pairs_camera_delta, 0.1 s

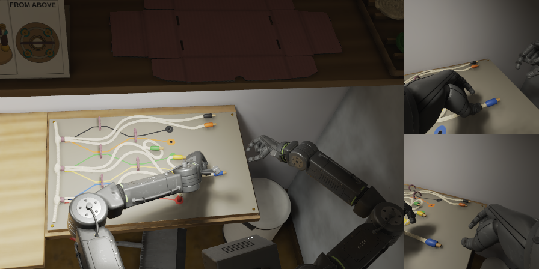R 157 63 1570, -68 48 55, -15 -83 54, 13, tips 13 22 105, 13 58 105, 5 36 62, -8 34 55, -18 33 50. L 15 105 1532, 42 38 82, 27 82 -51, 13, tips 13 -22 105, 13 -57 105, 5 -37 62, -8 -34 57, -18 -33 50. Base. Camera 1385, 14 -55 -82

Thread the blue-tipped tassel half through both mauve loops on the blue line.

R: position x=+0 y=+0 z=+0 thumb thumb_x=+0 thumb_y=+0 thumb_z=+0 index index_x=+0 index_y=-1 index_z=+0 middle middle_x=+0 middle_y=+0 middle_z=+0 ring ring_x=+0 ring_y=+0 ring_z=+0 little little_x=+0 little_y=+1 little_z=-1 | L: position x=+4 y=-5 z=+8 rotation rx=+0.9 ry=+0.6 rz=-1.2 grip=-1 thumb thumb_x=+0 thumb_y=+1 thumb_z=+0 index index_x=+0 index_y=+0 index_z=+0 middle middle_x=+0 middle_y=+0 middle_z=+1 ring ring_x=+0 ring_y=+0 ring_z=+0 little little_x=+0 little_y=+0 little_z=+0 | base forward=+0 left=+0 turn_left=+0.0
